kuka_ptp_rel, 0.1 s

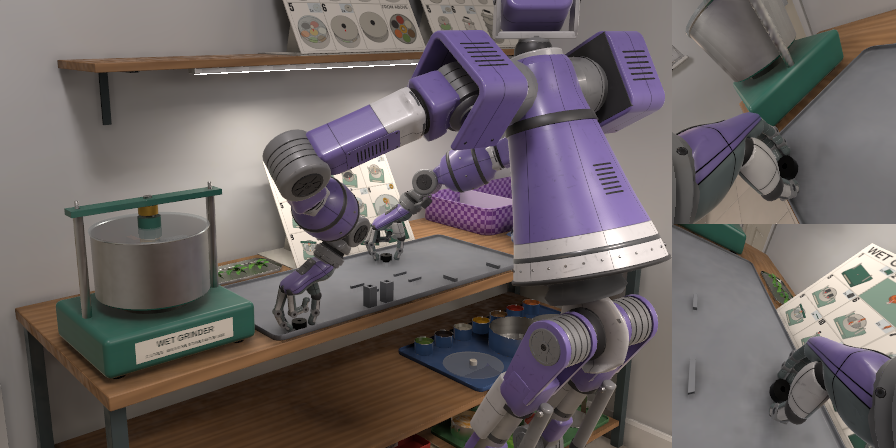R joints 80 22 -90 59 82 -32 -18, 573 -36 22, -1 -1 -100, 62 79 -1, 37, tips 15 20 124, 23 73 126, 6 73 125, -10 40 66. L joints 56 70 -87 118 25 -89 148, 296 384 22, 0 0 -100, -14 -99 0, 38, tips 15 -19 124, 23 -73 126, 6 -72 125, -10 -40 66. Torso joints 479. Base. Camera -968 1081 610, 82 -51 -26, -53 -85 0

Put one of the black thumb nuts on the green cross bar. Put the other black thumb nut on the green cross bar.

R: PTP_REL {A1 -0.01, A2 -0.05, A3 0.02, A4 -0.10, A5 0.06, A6 -0.01, A7 -0.08}
R: GRIP(29.6)
R: SET_thumb({thumb_x 0.0, thumb_y 1.1, thumb_z 0.0})
R: SET_index({index_x 0.0, index_y -1.6, index_z 0.0})
R: SET_middle({middle_x 0.0, middle_y -1.1, middle_z 0.0})
L: GRIP(30.2)
L: SET_thumb({thumb_x 0.0, thumb_y -1.1, thumb_z 0.0})
L: SET_index({index_x 0.0, index_y 1.8, index_z 0.0})
L: SET_middle({middle_x 0.0, middle_y 2.2, middle_z 0.0})
